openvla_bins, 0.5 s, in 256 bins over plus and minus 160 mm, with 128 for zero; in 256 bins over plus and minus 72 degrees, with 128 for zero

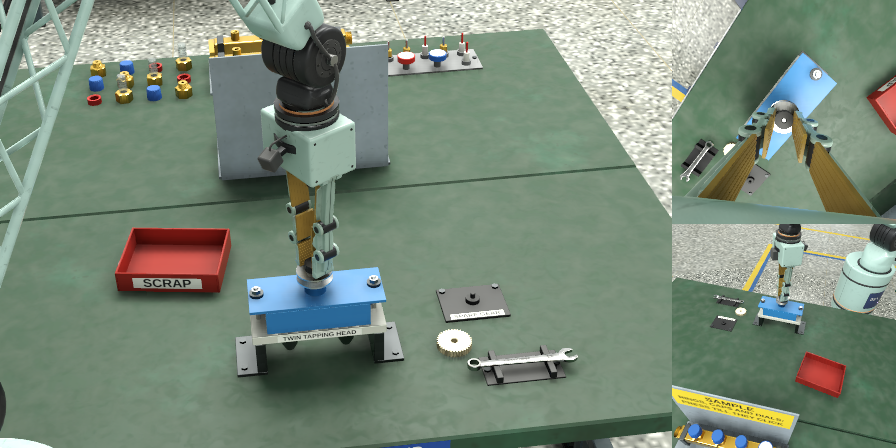R -33 47 1609, 3 82 57, -61 -44 66, 28. Base. Camera 1137, -3 -82 -57

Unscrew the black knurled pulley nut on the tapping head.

128 128 129 128 128 128 59 128 128 128
